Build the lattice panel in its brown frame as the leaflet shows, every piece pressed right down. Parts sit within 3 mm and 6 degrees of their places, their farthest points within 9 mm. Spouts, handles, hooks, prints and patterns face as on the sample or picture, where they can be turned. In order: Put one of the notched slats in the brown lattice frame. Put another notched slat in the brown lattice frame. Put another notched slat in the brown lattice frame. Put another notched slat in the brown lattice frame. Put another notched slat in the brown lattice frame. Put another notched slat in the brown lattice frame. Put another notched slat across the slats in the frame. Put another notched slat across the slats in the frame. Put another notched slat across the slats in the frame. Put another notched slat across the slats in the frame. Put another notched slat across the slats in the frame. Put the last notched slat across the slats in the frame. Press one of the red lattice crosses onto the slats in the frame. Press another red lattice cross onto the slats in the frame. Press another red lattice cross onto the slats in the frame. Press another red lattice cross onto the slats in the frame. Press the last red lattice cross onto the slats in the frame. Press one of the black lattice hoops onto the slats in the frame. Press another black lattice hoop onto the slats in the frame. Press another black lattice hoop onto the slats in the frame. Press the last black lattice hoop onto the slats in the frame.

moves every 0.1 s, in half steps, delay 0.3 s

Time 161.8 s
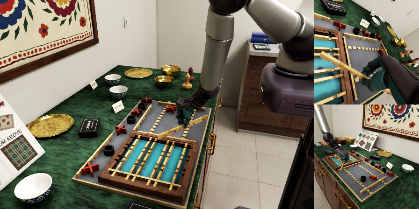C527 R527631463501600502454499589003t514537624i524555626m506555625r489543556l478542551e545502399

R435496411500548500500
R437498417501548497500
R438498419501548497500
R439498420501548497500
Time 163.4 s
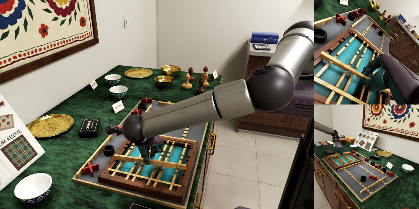C527 R491638418503600500532499595003t514537624i524555626m506555625r489543556l478542551e561548369

hold
hold
hold
R503496503
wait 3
Rm499492496l501499503
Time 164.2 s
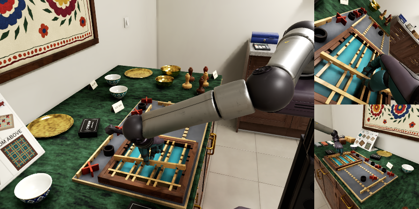C527 R491638418502600500532500595003t514537624i524555626m506555625r489543556l478542551e561548369

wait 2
Rm500492496l501499502
hold
Rl501499502
hold
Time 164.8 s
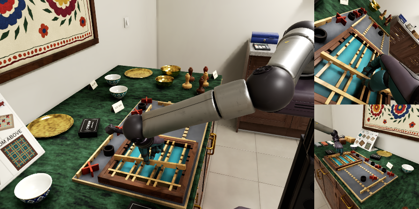C527 R491638418502600500532500595003t514537624i524555626m506555625r489543556l478541553e561548369

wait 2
R499502498504506499500
R499506496508514497500
R499508496507512495500
R500508500505508496500
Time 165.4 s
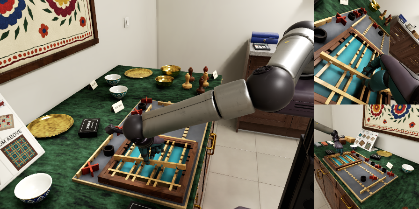C527 R491638418502600500532500595003t514537624i524555626m506556625r489544556l479539555e561548369

R501506502
R501506502
R501506502
R503508501
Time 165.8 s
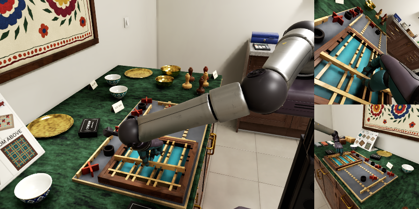C527 R491639417504600503537496593003t514537624i524554626m506556625r489544556l479539555e559551372

R503508501499500503500
R503508501
R503506501501500504500
R503506501501500504500
